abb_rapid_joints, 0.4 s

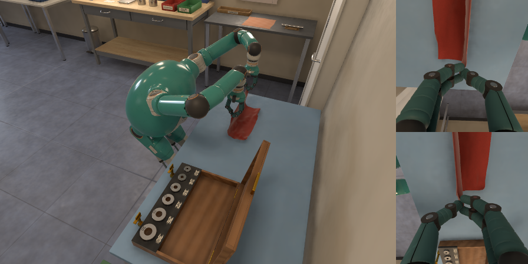R joints 144 61 -84 109 118 -89 80, 439 -74 156, 0 1 -100, 100 -3 0, 0, tips 0 -7 146, 12 5 146, -12 1 145. L joints 138 82 -80 115 -65 96 -117, 445 207 155, 0 -1 -100, -100 2 0, 0, tips 0 5 145, 12 -3 146, -12 -4 146. Torso joints 322. Base. Camera 651 -1062 931, -29 68 -67, 92 39 0
T_ROB_R: MoveAbsJ [144.4,61.0,-84.3,109.3,117.6,-89.4,80.5], vmax, fine, tool0;
T_ROB_R: g_MoveTo 0.0;
T_ROB_R: Set_thumb [0.0,-7.4,145.8];
T_ROB_R: Set_index [11.5,5.0,146.3];
T_ROB_R: Set_middle [-11.5,1.4,144.7];
T_ROB_L: MoveAbsJ [137.7,82.2,-80.5,115.5,-64.8,95.5,-116.7], vmax, fine, tool0;
T_ROB_L: g_MoveTo 0.0;
T_ROB_L: Set_thumb [0.0,5.4,145.0];
T_ROB_L: Set_index [11.5,-3.3,146.1];
T_ROB_L: Set_middle [-11.5,-3.7,145.8];
Set_torso [322.5];
Set_base [0.0,0.0,0.0];

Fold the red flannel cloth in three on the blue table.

T_ROB_R: MoveAbsJ [139.2,57.6,-85.9,100.1,112.5,-88.7,73.2], vmax, fine, tool0;
T_ROB_R: Set_thumb [0.0,18.8,129.4];
T_ROB_R: Set_index [11.5,-14.8,135.7];
T_ROB_R: Set_middle [-11.5,-14.6,135.5];
T_ROB_L: MoveAbsJ [132.6,76.8,-81.7,105.7,-70.3,93.4,-122.8], vmax, fine, tool0;
T_ROB_L: Set_thumb [0.0,-25.7,123.2];
T_ROB_L: Set_index [11.5,21.3,131.1];
T_ROB_L: Set_middle [-11.5,20.0,132.0];
Set_base [-0.1,0.0,0.0];
